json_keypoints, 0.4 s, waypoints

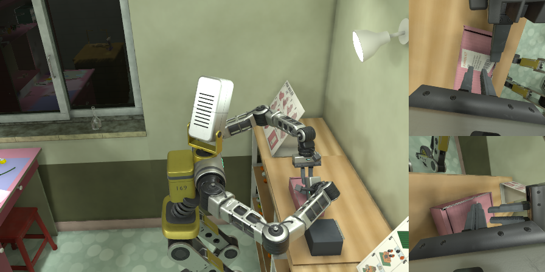R 434 -119 111, -19 79 -58, -1 59 81, 0. L 466 -74 124, 3 -24 -97, -100 3 -4, 17. Base. Camera -16 -1353 1121, 4 86 -50, 100 -7 -4
{"right": {"points": [457.5, -214.5, 180.4, 434.6, -125.3, 102.8, 434.3, -113.6, 119.0]}, "left": {"points": [462.1, -44.9, 240.2, 447.5, -73.5, 123.0, 484.8, -74.8, 124.7]}, "base": [0.0, 0.0, 0.000]}

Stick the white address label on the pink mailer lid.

{"right": {"points": [460.9, -216.4, 165.6, 436.1, -127.5, 88.2, 435.8, -115.8, 104.4]}, "left": {"points": [463.6, -48.5, 200.8, 449.1, -77.2, 83.7, 486.4, -78.5, 85.3]}, "base": [0.2, 0.0, 0.000]}
